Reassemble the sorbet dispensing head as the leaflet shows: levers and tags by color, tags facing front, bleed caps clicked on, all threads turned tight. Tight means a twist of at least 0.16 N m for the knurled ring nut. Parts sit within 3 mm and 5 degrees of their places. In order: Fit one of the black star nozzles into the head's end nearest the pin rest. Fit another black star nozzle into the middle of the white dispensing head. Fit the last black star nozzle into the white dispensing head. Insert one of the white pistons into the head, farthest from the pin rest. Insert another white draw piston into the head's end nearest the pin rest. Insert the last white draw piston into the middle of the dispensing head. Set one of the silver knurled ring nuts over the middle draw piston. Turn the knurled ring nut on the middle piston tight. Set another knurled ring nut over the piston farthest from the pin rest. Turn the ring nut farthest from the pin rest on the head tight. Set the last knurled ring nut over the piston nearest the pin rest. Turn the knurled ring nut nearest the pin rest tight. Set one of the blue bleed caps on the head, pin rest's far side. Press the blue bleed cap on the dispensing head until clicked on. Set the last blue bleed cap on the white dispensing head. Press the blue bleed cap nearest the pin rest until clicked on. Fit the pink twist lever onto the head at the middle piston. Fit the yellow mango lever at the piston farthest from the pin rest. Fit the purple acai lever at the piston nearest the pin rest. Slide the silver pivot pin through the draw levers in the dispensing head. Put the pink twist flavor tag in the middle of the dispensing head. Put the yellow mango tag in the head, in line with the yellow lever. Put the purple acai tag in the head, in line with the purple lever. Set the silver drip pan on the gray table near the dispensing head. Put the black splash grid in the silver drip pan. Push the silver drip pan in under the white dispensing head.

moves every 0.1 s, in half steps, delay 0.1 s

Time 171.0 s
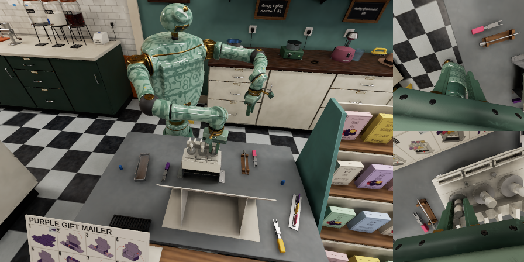C542 R524677405499600500401499514021e454615417 L581663467500600500438500422034e597606538

R499498501499396499500
R500498500500394500500
R500498500500394500500
R500500500500396500500
R499500501500394500500
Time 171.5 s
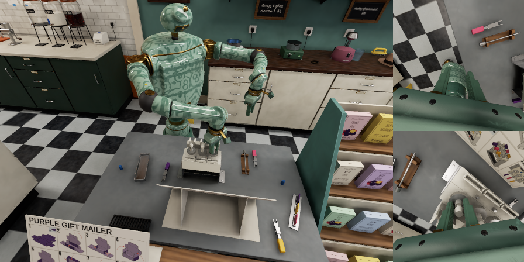C542 R524676405500600500433500426021e454610417 L581663467500600500438500422034e597606538

R499498501501394499500
R500498500500394497500
R499500499499394499500
R499498501500394500500
R499498501500394500500
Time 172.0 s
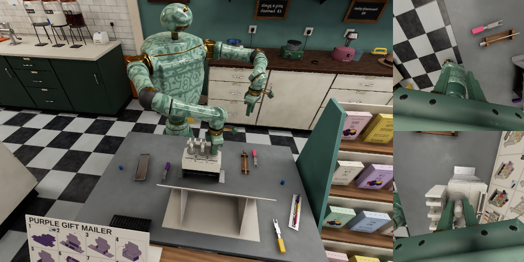C542 R524676405500600500525500403021e454606417 L581663467500600500438500422034e597606538

R500500500500394500500
R500498500500396500500
R499498501500396500500
R499500501500394500500e500498500
R499500501500394500500
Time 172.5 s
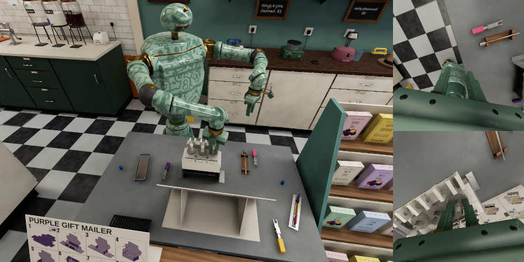C542 R524676405500600500594500466021e455603417 L581663467500600500438500422034e597606538

R500498500500394500500
R500498500500400500500
R499506501500438500500
R499514501500484500500
R500512500500540500500
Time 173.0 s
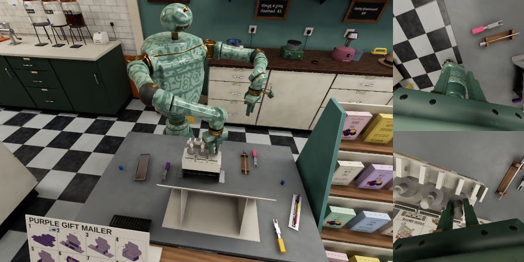C542 R524677405500600500591500540021e456602417 L581663467500600500438500422034e597606538

R500508500500586500500
R500508500500608500500
R500508500500612500500
R500508500500612500500
R500506500500610500500
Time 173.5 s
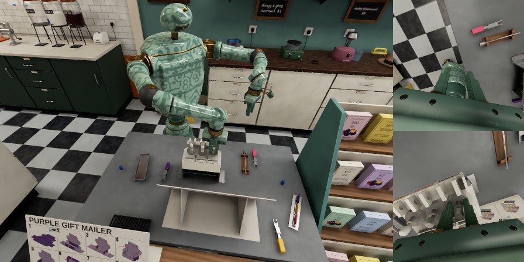C542 R524677406500600500593500462021e455604417 L581663468500600500438500422034e597606538

R500506500500610500500
R500506500500612500500
R500506500500610500500
R499506499500610500500
R499506499500610500500e497524500
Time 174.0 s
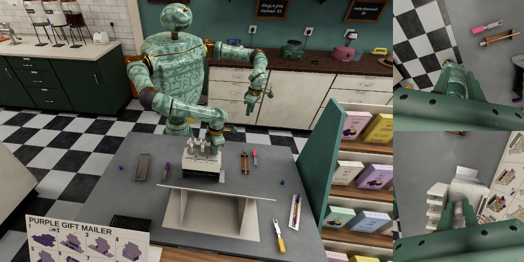C542 R524678406500600500519500402021e455607417 L581662468500600500438500422034e597606538

R499506499500612500500
R500506500500612500500
R499506501500612500500
R499506501500610500500
R499506501501604501500
